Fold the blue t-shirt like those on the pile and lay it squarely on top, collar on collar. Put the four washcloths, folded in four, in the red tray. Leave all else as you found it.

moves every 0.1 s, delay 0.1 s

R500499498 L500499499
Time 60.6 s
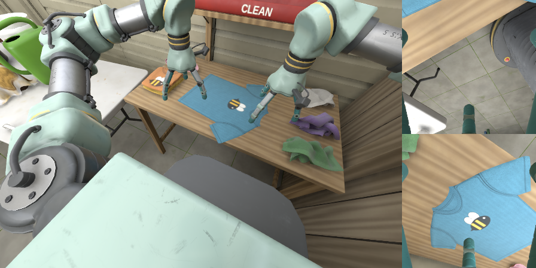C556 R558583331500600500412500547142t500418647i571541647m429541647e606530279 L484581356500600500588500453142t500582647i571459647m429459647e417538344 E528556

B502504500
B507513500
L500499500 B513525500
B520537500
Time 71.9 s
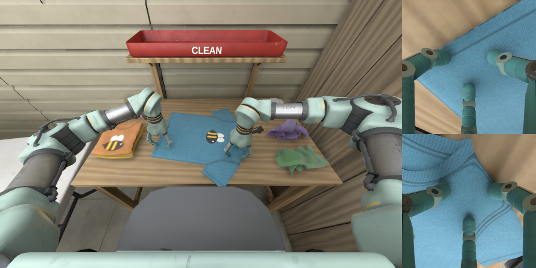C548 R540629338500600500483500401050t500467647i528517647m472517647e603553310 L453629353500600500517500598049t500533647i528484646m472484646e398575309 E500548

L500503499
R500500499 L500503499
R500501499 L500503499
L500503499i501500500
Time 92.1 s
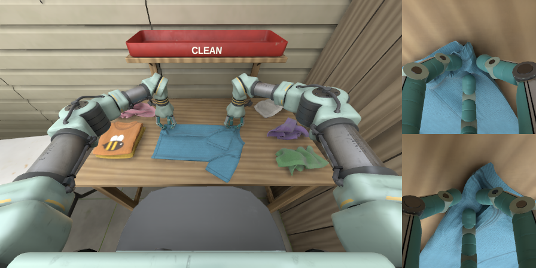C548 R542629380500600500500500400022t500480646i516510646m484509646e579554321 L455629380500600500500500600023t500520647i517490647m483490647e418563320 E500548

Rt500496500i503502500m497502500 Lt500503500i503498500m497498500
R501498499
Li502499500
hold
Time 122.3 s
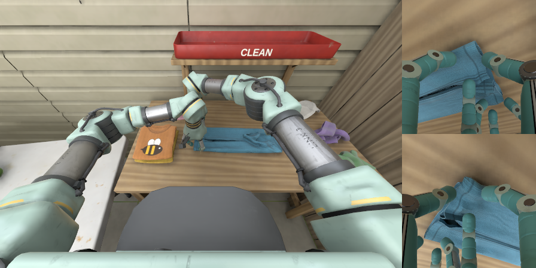C548 R497625373507600499600493499036t500474647i522513646m477513646e541550324 L495625346507599512400507500036t500526646i523487647m477487646e424573320 E500548

R500509499 L500509499
R500505499499500500500 L500505499
L500502499
hold
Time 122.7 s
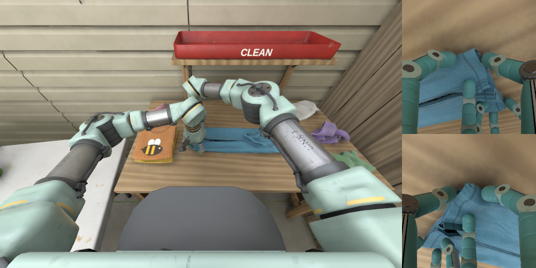C548 R497629374507600499600493499036t500474647i522513646m477513646e539552324 L495628346507599512400507501036t500526646i523487647m477487646e424576319 E500548

R501499498
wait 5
R501499497
hold
hold
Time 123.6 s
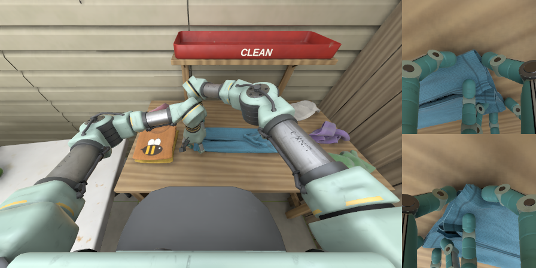C548 R497629374507600498600493499036t500474647i522513646m477513646e539553324 L495629346507599512400507501036t500526646i523487647m477487646e424576319 E500548

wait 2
R501500498 L500500499
R501501498 L501501500
R501503498 L501503500
R501503498 L501504500
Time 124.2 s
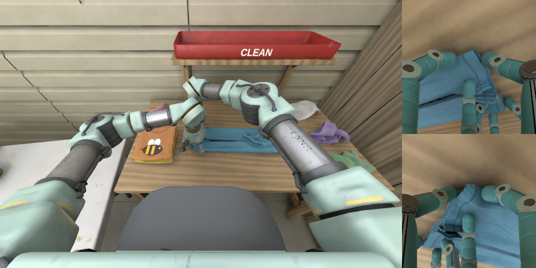C548 R497629373507600498600493499036t500474647i522513646m477513646e539553324 L495629346507599512400507501036t500526646i523487647m477487646e424576319 E500548

R501503498 L501504499
R501503498m500500501 L501503499
L501504499
hold
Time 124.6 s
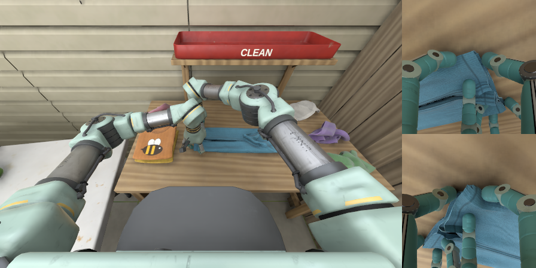C548 R497630374507600498600493499035t500474646i522513646m478513646e539554324 L495630346507599513400507501036t500526646i523487646m477487646e424577319 E500548

L500503499
R501502499t500502500i498499500m502499500 Lt500497500i497501500m503501500
Rt500508497i490494496m510494496 Lt500491497i489506495m511507495
Rt500516493i479488490m520488490 Lt500481492i476513487m523514487
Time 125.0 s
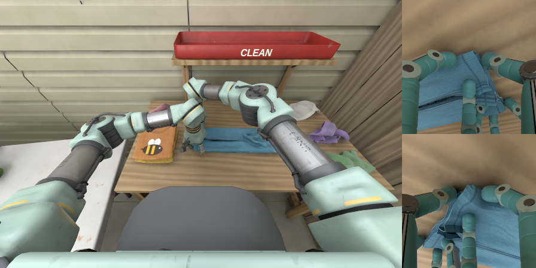C548 R497630374507600498600493499034t500475646i522512646m479513646e539554324 L495630346507599513400507501033t500525646i521488646m479487646e424577319 E500548

R501502498t500521490i474485484m526485485 Lt500476488i471517481m529517481
Rt500513494i483491490m517490490 Lt500485493i482511489m518510489
R501500497t500505499i493497497m507497497 L501499499t500494499i491504497m509504497
R501500498t500501501i497499500m503500500 L501500499t500500501i498500501m502500501
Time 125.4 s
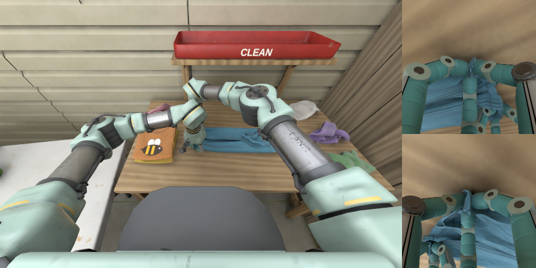C548 R497631373507600498600493499006t500487642i509505641m491504640e539554324 L495631346507599512400507501004t500512641i508496640m491496640e424577319 E500548

Rt500499502i500501501m500501502 L501502499t500505503i505496504m495496504
R501502499t500498502i501501502m499502503 Lt500504503i504497504m496497504
Rt500498502i501502502m498502503 Li503497503m496497503
Ri501502502m497503503
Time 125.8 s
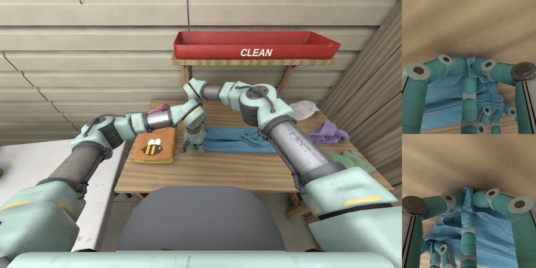C548 R497631374507600498600493499010t500486644i512506643m490505642e539554324 L495631346508599513400508501010t500513643i512494644m489494643e424578319 E500548

Rt500498501i501501501 Lm499499501
R501503498m496503503
Rt500497502i502501501 Lt500505502i502498501m498498502
Rt500495503i503502502m494504504 Lt500506503i504498502m495497503
R501502498t500501500i496498498m500501501 Lt500501501i498501500m501500500
Rt500506497i488493494m507497497 Lt500497500i492504497m507504497
Rt500509496i485491492m510495495 L500502499t500493498i488506494m511506494
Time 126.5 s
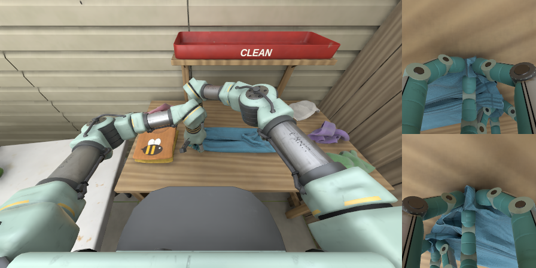C548 R497631374507600498600493499011t500486645i513507645m490505643e539554324 L495631347508599513400508501010t500513644i512494644m488493644e424577319 E500548

Rt500511495i485491491m512494493 L500502499t500491496i486508492m514508492
Rt500518490i476486482m522488485 L500502499t500484491i478512483m522512484
Rt500524484i469483473m528485476 Lt500481488i474515479m526515480
Rt500525482i468481470m530484474 Lt500476484i469517472m531518473
R501502499t500525482i468481470m530483473 L501503499t500476483i468518470m531518471
hold
R501503499 L501502499t500476483m532518471
hold
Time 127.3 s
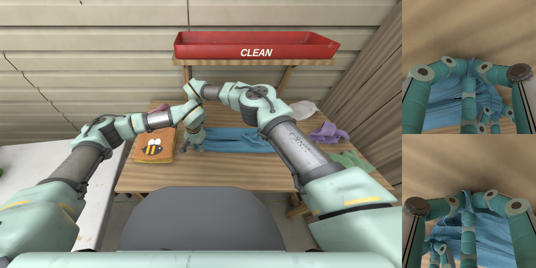C548 R497631374507600498600493499004t500490643i509505644m492504642e539554324 L495631347508599513400508500003t500509643i508495643m491495643e424578319 E500548

hold
R501502499
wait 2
R502499498501500500500 L501500499
R503496498502500500500 L502496498501500501500
R504490498503499501500 L504490498502500502500
R506484498504500502500 L506484497503500502500e506484506
R508478498506500502500i468482470 L508478497503500502500t500480487i473516477m527516478e508476508
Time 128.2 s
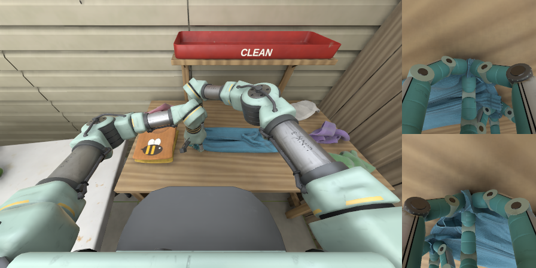C548 R497630373507600499600493499004t500490643i509505643m492504642e541553324 L496630346507599514400507501003t500509643i508495643m491495643e424577319 E500548

R509475497506500502500 L509475497504500503500t500485492i478512484m521512485
R510474497506499502500 L510474497504500503500t500491495i485508490m514509491
R511474497505500503500 L510475497504500503500t500491496i486508491m514508492
R512475498 L512475498503500502500
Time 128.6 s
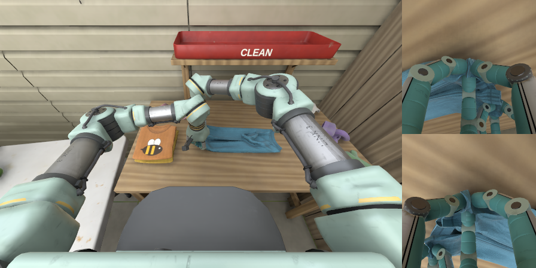C548 R500623373505600505600495500003t500490643i509505643m492504642e549547325 L498623346504598518400504501003t500509643i508495644m491495643e427569322 E500548

R513476498502500503500 L513476498503500502500i485508490
R514476498502500502500 L514476498503500503500t500490495i485509490m515509491
R515476498502500502500 L515476497
R516477497502500502500 L515476497503500503500i484509490
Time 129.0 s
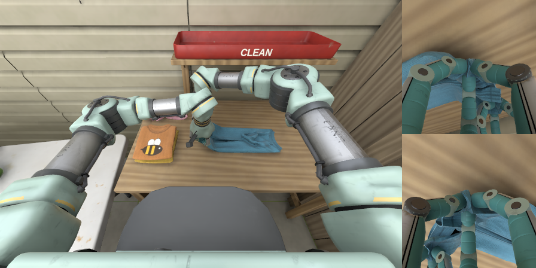C548 R503616373502600509600498499003t500490643i509505643m492504642e556541324 L502616345502598521400501501003t500509644i509495644m491495644e432563323 E500548

R517477497502500502500 L517477497m515509490
R518478497502500503500 L517478498503500502500t500489494
R518478498 L519478498503500502500
R519478498502500502500 L519478498503500503500
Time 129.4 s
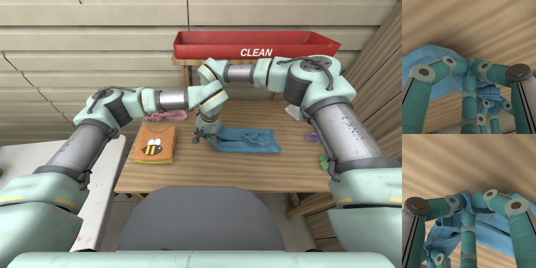C548 R508609372499599511600501499003t500490643i509505643m492504642e564536323 L507609345499597524400499501003t500510644i508496645m491495644e438557325 E500548

R520479497502500502500 L520479498503500503500
R519480497502500502500 L519481498503500502500
R518483497501500502500 L518484498
R515487498 L514487498502500501500
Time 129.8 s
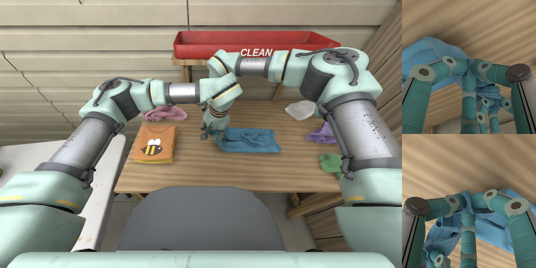C548 R515602372497599513600503499003t500490643i509505643m492504642e571532321 L513602345496596527400496501003t500510644i508496644m491495644e446550325 E500548

R511490498501500501500 L511490498
hold
R502496499
hold
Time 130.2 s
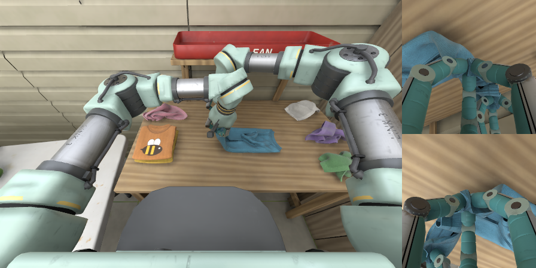C548 R519599372495599514600505500003t500490643i509505643m492504642e576531320 L517599344495596528400495501003t500510644i508496644m491495644e450547325 E500548

R500498499 L499498499
hold
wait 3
R498499499
hold
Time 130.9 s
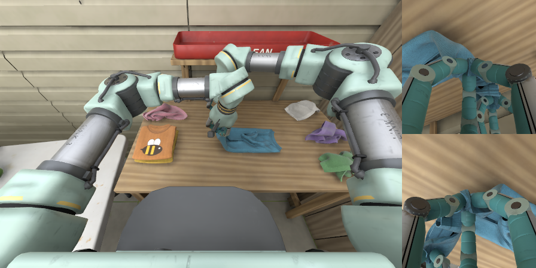C548 R519599372495599514600505499003t500490643i509505643m492504642e576530319 L517599344495596528400495501003t500510644i508496644m491495644e450547325 E500548

hold
hold
hold
B500497500
B500487500
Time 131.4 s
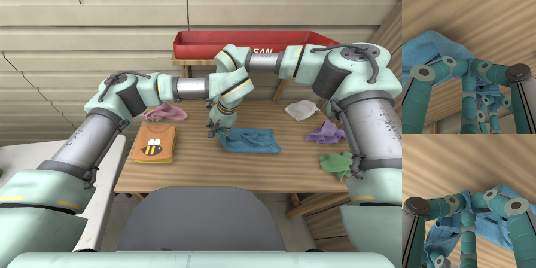C548 R519599372495599514600505499003t500490643i509505643m492504642e576530319 L517599344495596528400495501003t500510644i508496644m491495644e450547325 E500548

B500474500
B500460501
B500450500
L504499499 B500442500
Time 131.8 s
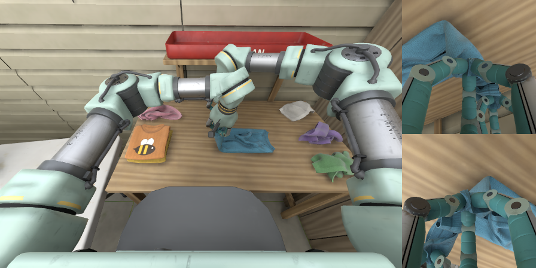C548 R520599372496599514600504499003t500490643i509505643m492504642e576531319 L518599344496596528400495501003t500510644i508496644m491495644e450547325 E500548

L500499499501500501500 B500440500
B500441501
R497498499 B500446500
L497498499 B500454500
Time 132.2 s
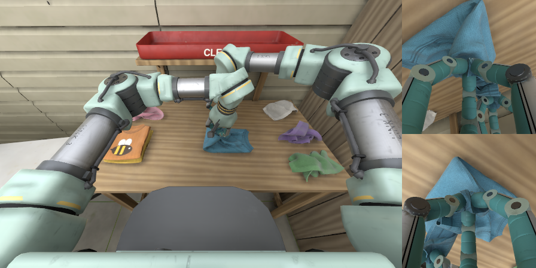C548 R518599372495599514600505500003t500490643i509505643m492504642e575531319 L517599344494596529400494501003t500510644i508496644m491495644e449547325 E500548

B500466500
B500479500
hold
hold
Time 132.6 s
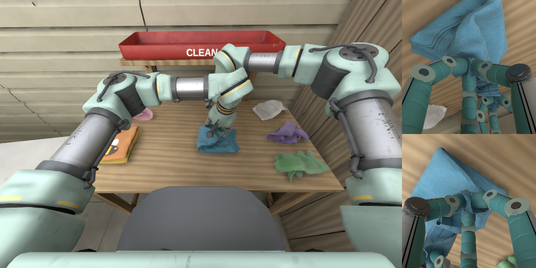C548 R517599372495599514600505500003t500490643i509505643m492504642e573530320 L516599345494596529400494501003t500510644i508496644m491495644e447547325 E500548

hold
hold
hold
hold
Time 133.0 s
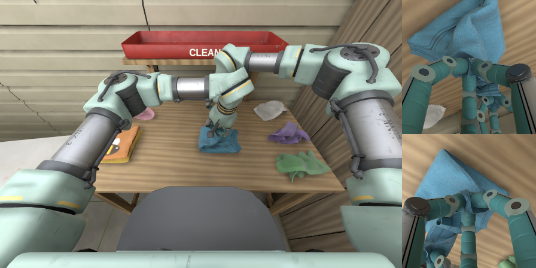C548 R519599372496599514600505500003t500490643i509505643m492504642e576530319 L517599345495596529400494501003t500510644i508496644m491495644e451547325 E500548

hold
hold
hold
R501500499 L501500499
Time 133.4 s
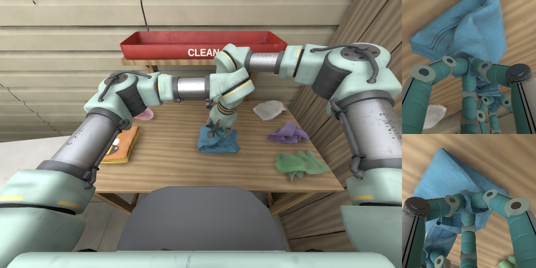C548 R519599372495599514600505500003t500490643i509505643m492504642e576530319 L517599344494596529400494501003t500510644i508496644m491495644e450547325 E500548

R505501499500500501500 L505501499500500501500
R509504498500500502500 L509504498
R512505498 L512506498501500502500
R514508498499500503500 L515508498501500503500
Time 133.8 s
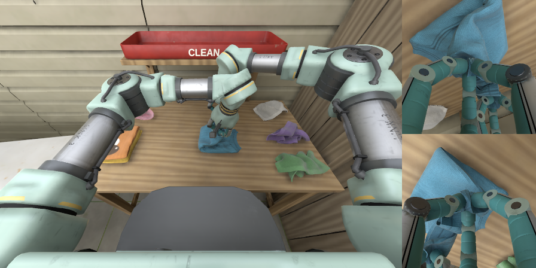C548 R520600372494599514600506499003t500490643i509505643m492504642e577531319 L519600344494596529400493501003t500510644i508496644m491495644e452547325 E500548

R516510498499500503500 L517510498501500503500
R517511498499500504500 L518511498501500503500e524502497
R518512498499500504500e519515496 L518512497501501503500e523500496
R517512498499500504500e517515496 L517512497502501503500e523500496
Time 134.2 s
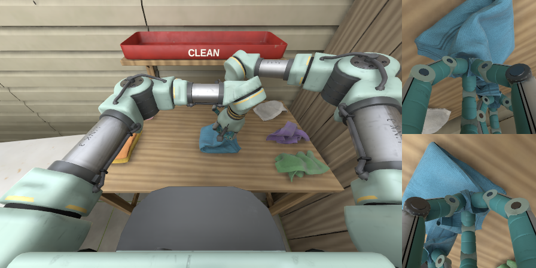C548 R525604372491599513600510499003t500490643i509505643m492504642e583535318 L524604344490595530401490501003t500510644i508496644m491495644e459549324 E500548

R516515498499500504500 L516514497501501503500e524503495
R515514498499500504500 L515513498501500503500e522507495
R514514498499500503500 L514514498500500503500
R514515498499500503500 L514515498501500503500
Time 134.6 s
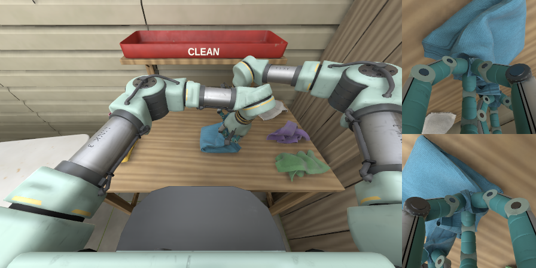C548 R531608371486598512599514499003t500490643i509505643m492504642e589538316 L530608344487594531401486501003t500510644i508496644m491495644e466547323 E500548

R513516498499500503500 L513517498500500503500
R513517498498500504500 L513518498500500504500
R512517498498500504500 L512518498500500504500
R511518498498500504500 L511518498501500504500
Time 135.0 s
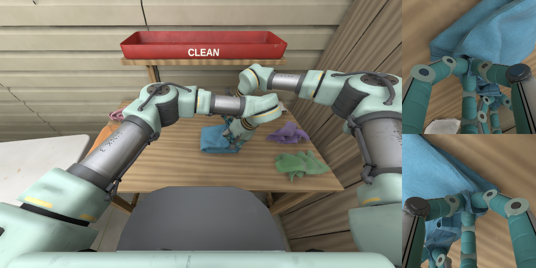C548 R535614371482598510598518499003t500490643i509505643m492504642e593543315 L534614343483594531402482501003t500510644i508496644m491495644e473551321 E500548

R510519498498499504500 L509518498501500504500
R508518498498499504500 L507517498501500504500
R506516498498499504500 L506516498500500504500
R504512499498500504500 L504513498500500503500
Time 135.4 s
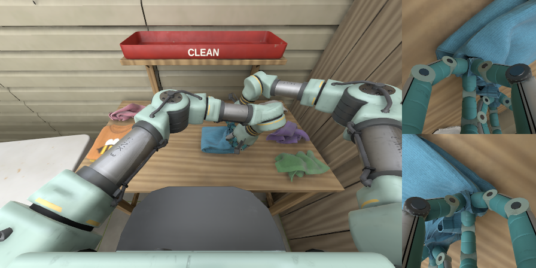C548 R538620371478597508597523499003t500490643i509505643m492504642e596548314 L537620343479592531403477501003t500510644i508496644m491495644e479555318 E500548

R503509499498500503500 L503509498500500502500
hold
hold
L499500499
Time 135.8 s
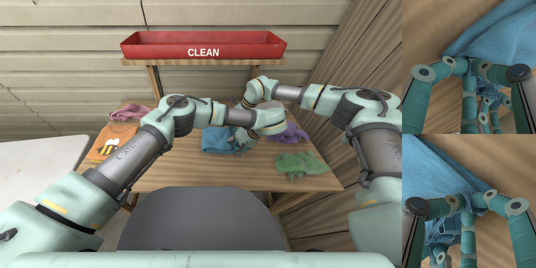C548 R539623371474597505597526499003t500490643i509505643m492503642e597551313 L538623343476592531403475501003t500510644i508496644m491495644e483557317 E500548

hold
hold
hold
hold
L499498499
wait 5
R500500499 L499499499
L500500499t500490495i486508491m514508492
R501501499 L500500498t500492496i488507492m512506493
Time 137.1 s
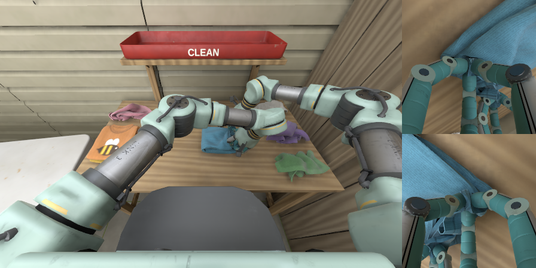C548 R539623371474597505597526499003t500490643i509505643m492503642e597551313 L538624343476592531403475501003t500510644i508496644m491495644e483557316 E500548

Rt500524484i469483472m529484475 L500500498i489506493m511506494
R501500499t500522486i471484475m527486478 L500499498t500495498i492504496m508504496
Rt500519488i474485479m524487482 L500499498t500502501i500500499m501500500
R501499499t500515492i479488485m519490488 L501499498t500506502i505497502m496497502
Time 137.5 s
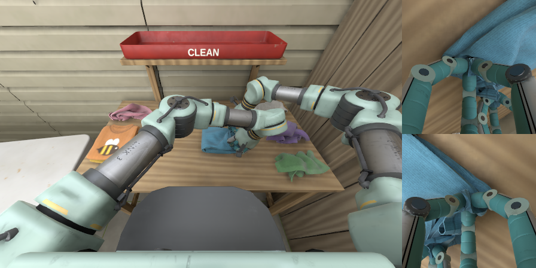C548 R540624371474597505597526499004t500490643i509505644m492504642e597552313 L539624343476592531403475501004t500510645i509496645m491495645e483557316 E500548

R501499499t500513493i481490487m517492490 Lt500508502i507495502m493496502
R501499499t500509496i486493492m511495494 L501499499t500507501i507495502m493495502
R501499499t500499500i498500499m500501501 L501499499m495497501
R501499500t500492502i506504502m492506504 Lt500503500i503498500m497498500
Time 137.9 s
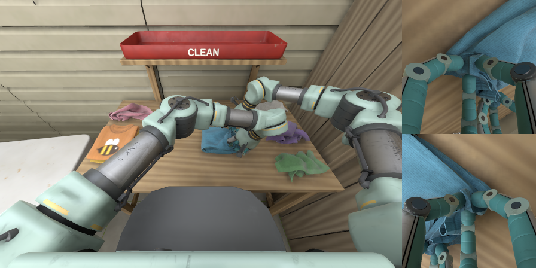C548 R540624371474596505597526499005t500489644i510505644m492503643e598552313 L539624343476592531403475501019t500518647i515491647m485491647e484557316 E500548

R502498500t500491502i508505502m490507504 L501498498t500504500i503498500m497498500
R502498499t500489502i510506502m488508503 L501498498t500503500
R502498499t500494501i506504501m493505501 L502498498t500504500i503498500m497498500
R502498499t500496500i504503500m496503500 L502498498i503499500m497499500
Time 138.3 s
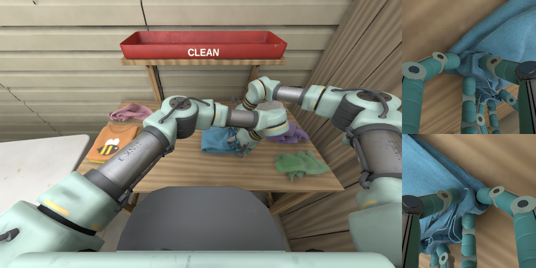C548 R541624371474596505597526499027t500478646i519510647m482510647e598552313 L540624342476592531403475501027t500522646i518489647m482489647e485557316 E500548

R502498499t500497500i503502500m497502500 L502499499t500504500i504498500m496498500
R502499499 L502499499
R502499499 L502499499
hold
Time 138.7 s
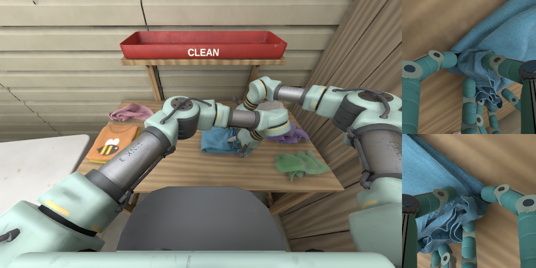C548 R542624371474596506597526499035t500474647i522513647m478513647e598552313 L541624342476592531403475501035t500526646i522487647m478487647e486558315 E500548

hold
R500498499
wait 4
R499494499 L499493499
R498488499500500499500 L498488498500500499500
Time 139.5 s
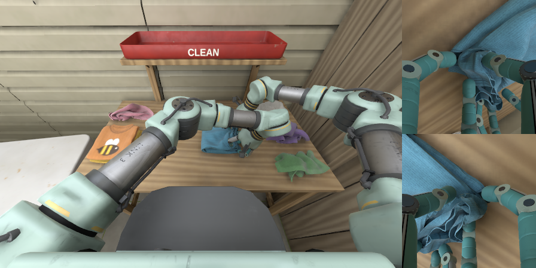C548 R543624371474596505597526499036t500474647i522513647m478513647e599552312 L541624342476592531403475501036t500526646i523487647m477487647e486558315 E500548

R497480499500500497500 L498481498499500498500
R496475499500500496500 L496476498498500497500
R493474499500500495500 L493474498498500495500
R489475499500500494500 L489475497497499494500
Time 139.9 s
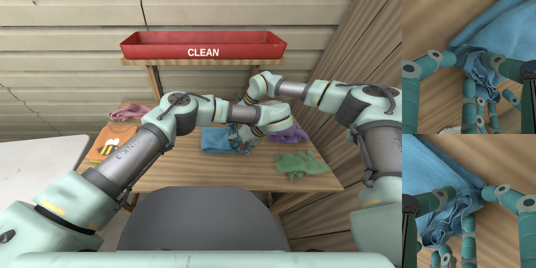C548 R542619371477597505597523499036t500474647i522513647m478513647e598548313 L541619342478593530403477501036t500526646i523487647m477487647e484555316 E500548

R481478499500500492500 L481478497497499493500
R473480500500500491500 L473480497496499492500
R464483500500500491500 L464484498496499492500
R459487501500500492500 L459487498496499491500
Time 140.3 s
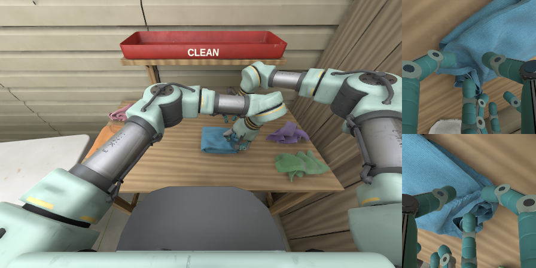C548 R536612372485599505599515499036t500474647i522513647m478513647e592542315 L535612341486595527401485501036t500526646i523487647m477487647e475551320 E500548

R459491500500500492500 L459491498496500492500
R461495500500500493500 L460495498496500493500
R462497500499500493500 L463497499495500494500
R463498500499500494500 L463499499495500495500
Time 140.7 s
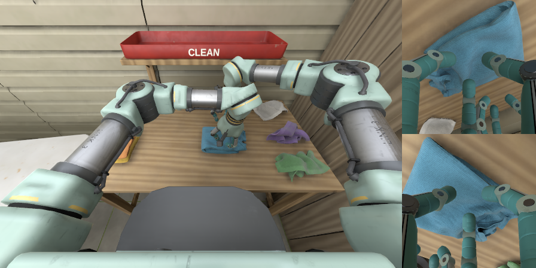C548 R524610372494600505600506499036t500474647i522513647m478513647e580538320 L523610341494597522400494501036t500526646i523487647m477487647e458552324 E500548

R463499500499500495500 L463499500496500495500
R463500500499500495500 L463500499496500495500
R463501500499500495500 L463501500496500495500
R463501500499500495500 L464501500496500495500
